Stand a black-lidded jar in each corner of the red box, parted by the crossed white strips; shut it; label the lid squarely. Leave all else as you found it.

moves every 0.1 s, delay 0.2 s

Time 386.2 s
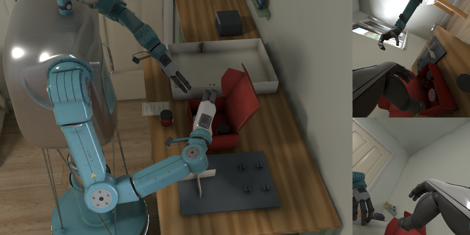C548 R525740483504545589535416541060t515509624i521584625m504585625e452755408 L507770537549587503455523586064t515493625i521414625m504414625e436739618

L507503498501497502500
L515508495503494505500
L529514490505489510500
L538520487506485514500
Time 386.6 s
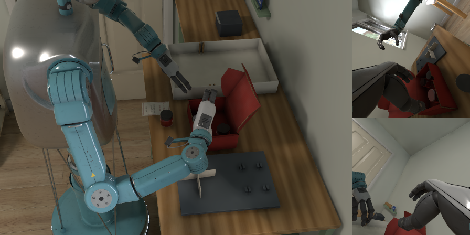C548 R525740483504545589535416541060t515509624i521584625m504585625e452755408 L508771536547588505452521585064t515493625i521414625m504414625e439741615

L540524487507484515500
L536526490507485514500
L528528495506488511500
L521529499504491508500
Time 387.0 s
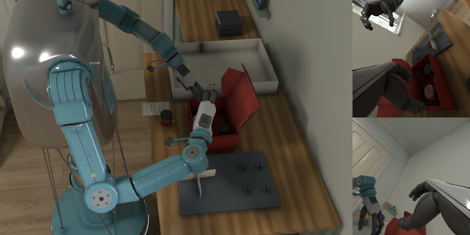C548 R525741483504545589535416541060t515509624i521584625m504585625e452755408 L522780533527594520433503575064t515493625i521414625m504414625e455745598

L514530501503493506500
L509528501
L505527500501498501500
L501525500
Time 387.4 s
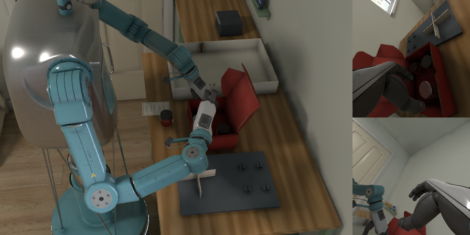C548 R525740483504545589535416541060t515509624i521584625m504585625e452755408 L530792532513595528425491565064t515493625i521414625m504414625e459747589

L500522500
L500518500
L500513500
L500508500
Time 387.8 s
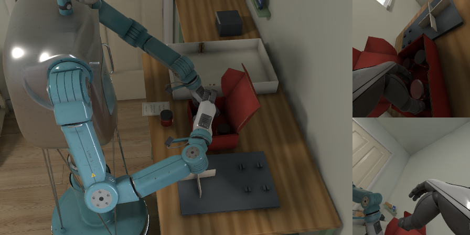C548 R525740483504545589535416541060t515509624i521584625m504585625e452755408 L531802532512595529424490564064t515493625i521414625m504414625e458749587

L500504500
hold
hold
hold
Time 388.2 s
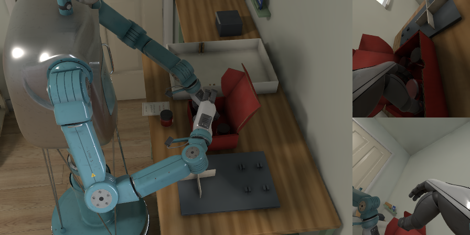C548 R525740483504545589535416541060t515509624i521584625m504585625e452755408 L531805532512595529424490565064t515493625i521414625m504414625e457750586

Lt500495500i500505500m500505500
hold
Lt500495500i500505500m500505500
Lt500496500i500505500m500505500
Lt500496500i500505500m500505500
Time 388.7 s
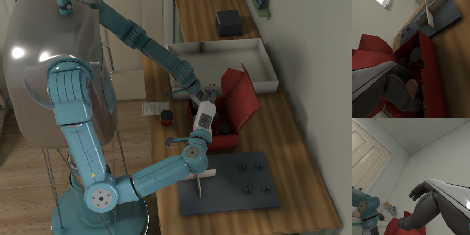C548 R525740483504545589535416541060t515509624i521584625m504585625e452755408 L531805532512595529424490565055t516489625i521419625m504419625e457750587

Lt500496500i500505500m500505500
Lt500501500i499500500m500505500
Li500499500m500505500
Lt500496500i500503500m500501500
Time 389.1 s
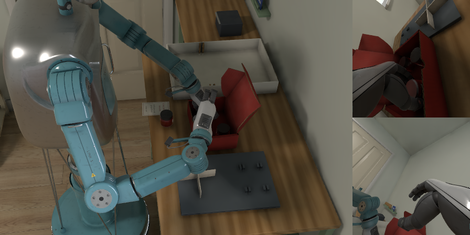C548 R525740483504545589535416541060t515509624i521584625m504585625e452755408 L531805532512595529424490565049t516487625i521422626m504425626e457750587

Lt500488499i500507499m500501499
Lt500482497i500511498m500503498
Lm500505498
Lt501483497i499511498m500507498
hold
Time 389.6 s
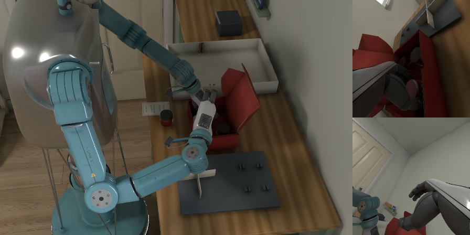C548 R525740483504545589535416541060t515509624i521584625m504585625e452755408 L531805532512595529424490565045t515485624i522424625m504425625e457750587

L500498500
L500495500m501506499
L500489500
L500483500
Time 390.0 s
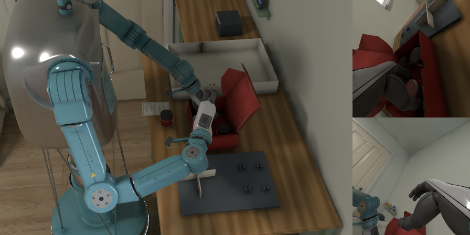C548 R525740483504545589535416541060t515509624i521584625m504585625e452755408 L531804532512595529424490565045t515485624i521424625m504425625e457750587

L499475500
L498468500
L497466500e509490508
L497468500
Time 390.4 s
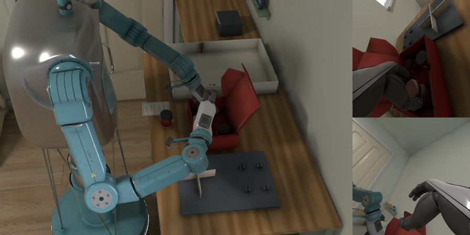C548 R525740483504545589535416541060t515509624i521584625m504585625e452755408 L530792532513595529424490565045t515485624i521424625m504425625e459748589

L497474499
L499481499
L499489500
hold
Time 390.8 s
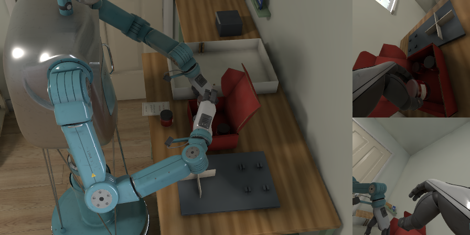C548 R525740483504545589535416541060t515509624i521584625m504585625e452755408 L529784532512595529424490565045t515485624i521424625m504425625e462745591

L500499500
hold
hold
Rt500498500i500502500m500502500 L500497499497499501500
L499495499494498503500
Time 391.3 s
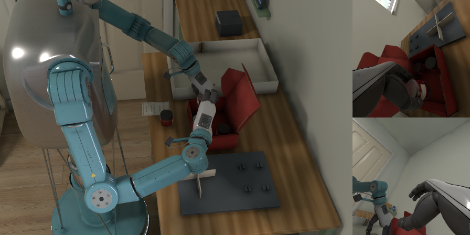C548 R525740483504545589535416541060t515509624i521584625m504585625e452755408 L529782532512595529424490565045t515485624i521424625m504425625e462744591

L498491499489495505500
L497488498485493507500
L496485497481491509500
L495483496478491510500
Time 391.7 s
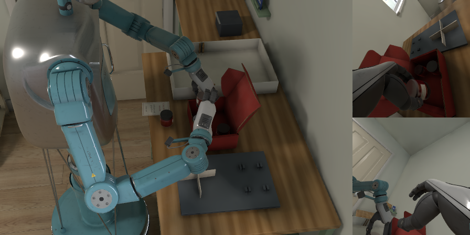C548 R525740483504545589535416541064t515508624i521586625m504586625e452755408 L528779531505599515421494561045t515485624i521424625m504425625e461745592

L495483496477490510500
L495483497477490510500
L495485497477490511500
L495486497476489511500
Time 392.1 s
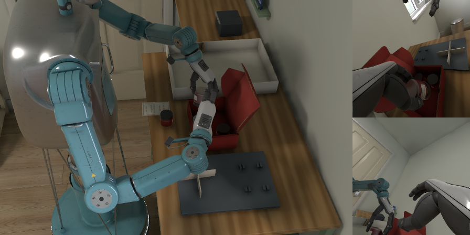C548 R525740483504545589535416541064t515508624i521586625m504586625e452755408 L526773528491598483413501550045t515485624i521424625m504425625e457746594

R499501501 L495487496476489511500
R499502503 L494488496477490511500
R498503506501500500500 L494489496477490510500
R498504508 L494490495477490510500t502483497
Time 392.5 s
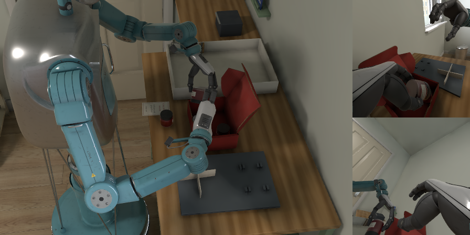C548 R525741483504545589535416541064t515508624i521586625m504586625e452756408 L523767526482584450407502536045t515485624i521424625m504425625e451750595

R497506509 L493492495476490511500
R496507511501500500500 L493492495476490511500
R496507512 L493494495477489511500
R496507512 L493495495477489510500
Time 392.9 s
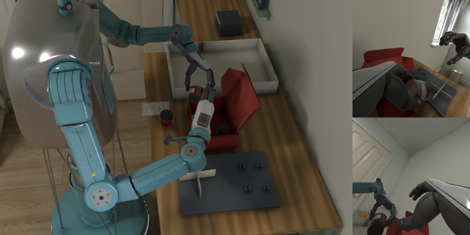C548 R523743487504544590535415540064t515508624i521586625m504586625e450757410 L520762522481559422402497522045t515485624i521424625m504425625e442756593

R497507511 L492496494477490510500
R497507511501500500500 L492497494477490510500
R497507512 L493498494477490511500
R496507512501500501500 L493500495476490511500
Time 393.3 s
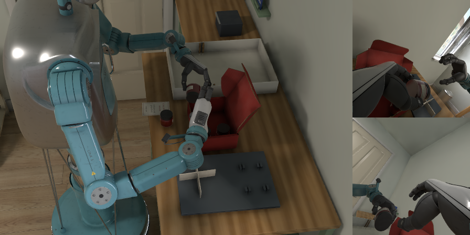C548 R522746492504543590535415539064t515508624i521586625m504586625e449759414 L518759519488528405401488509045t515485624i521424625m504425625e432761587

R496507510 L494502495476490511500
R497506508 L495504495477490510500e474507482
R498504506 L496505496479491509500e479504489
R499502504 L497506498482492508500e483502493
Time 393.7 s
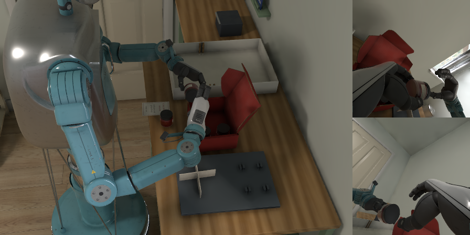C548 R520749497504542591536415538064t515508624i521586625m504586625e448761417 L516758517502490401403474501045t515485624i521424625m504425625e421765579

L498505499487494506500e489501496
L499503499492496504500e494500499
R500500500
hold
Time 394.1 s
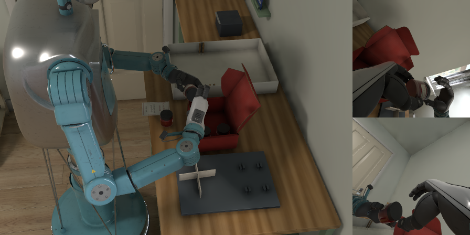C548 R520749497504542591536415538064t515508624i521586625m504586625e448761417 L515759517511474404406467498045t515485624i521424625m504425625e416766577

R500500500501500500500 L500500500500500500500
R500500500
hold
R500501502
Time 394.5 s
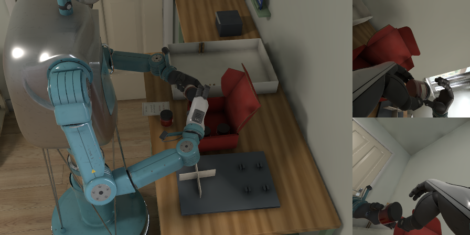C548 R520749497504541591536414537064t515508624i521586625m504586625e448761418 L515759517511473404406466498045t515485624i521424625m504425625e416766577

R499502504
R498504508e501500500
R497506512500500501500e501501502
R497507514e500502506 Lt503484498m500507498
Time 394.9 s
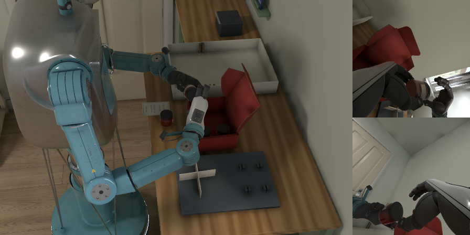C548 R520750499504541591536414537064t515508624i521586625m504586625e448761418 L515759517511473404406466498045t515485624i521424625m504425625e416766577

R496507515500500501500e499503509
R496507514e499503508
R496506512e498503507
R497505509e499502506
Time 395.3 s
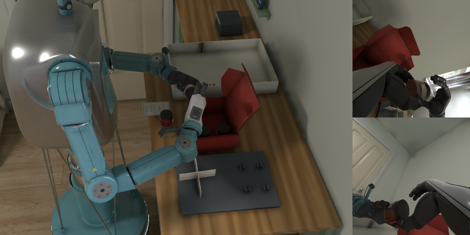C548 R518753505503541591537415537064t515508624i521586625m504586625e447762421 L515759517511473404406466498045t517485624i521424625m504425625e416766577

R498503507e499502504
R499502504e500501503 Lt500483498m500506499
Re500500501
hold
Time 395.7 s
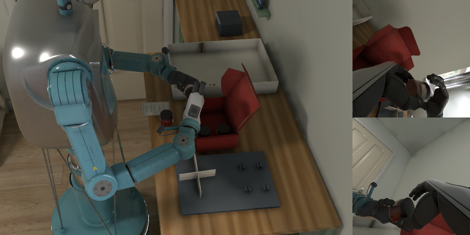C548 R517755508503541591537415537064t515508624i521586625m504586625e447763423 L515759517511474404406466498045t516485624i521424625m503425625e416766577

hold
R499500501t500504500i500497500m500497500
R499501501t500506500i500495500m500495500
R499501501i500495500m500495500
Rt500505500i500495500m500495500
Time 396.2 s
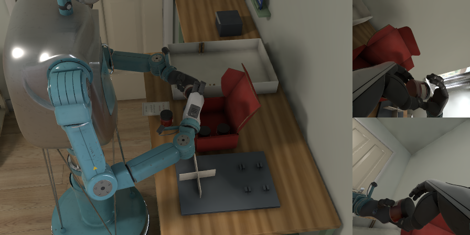C548 R517755508503541591537415538060t515509624i521585625m504585625e447763423 L515759517511473404406466498045t515485625i521424625m503425625e416766577

Rt500499500i500495500m500495500
Rt500499500i500495500m500495500
Ri500495500m500495500
Ri500495500m500495500
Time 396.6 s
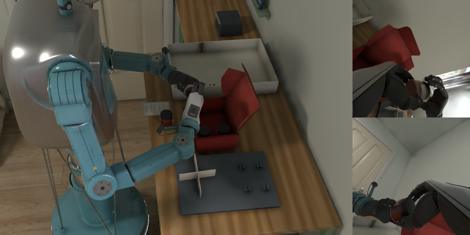C548 R517755508503541591537415538051t515512624i521578625m504578625e447763423 L515759517511473404406466498045t515485625i521424625m503425625e416766577

Ri499500500m500498500
Rt500507500i500498500
Rt501514499i500494499m500498499
Rt501518498i500490498m500496499
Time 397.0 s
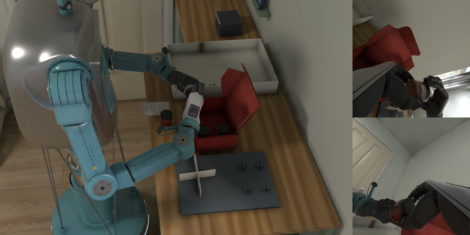C548 R517755508503541591537415537049t515511624i521575625m504575625e447763423 L515759517511474404406466498045t515485625i521424625m503425625e416766577

hold
Rt501517498i499489498m500493499
hold
Lt501492499i500506499m501503499
Lt499500500i500501500m500501500
Lt500501500i500499500m500499500
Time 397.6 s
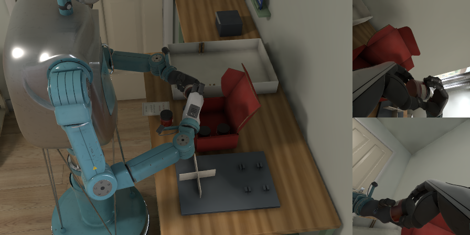C548 R517755508503541591537415538046t515513624i521574625m504574626e447763423 L515759517511474404406466498047t515486625i521423625m503425625e416766577

Lt500501500i500498500m500498500
Lt500501500i500498500m500497500
Lt500502500i500497500m500497500
Lt500504500i500496500m500494500
Lt500502500
Lm501497500
hold
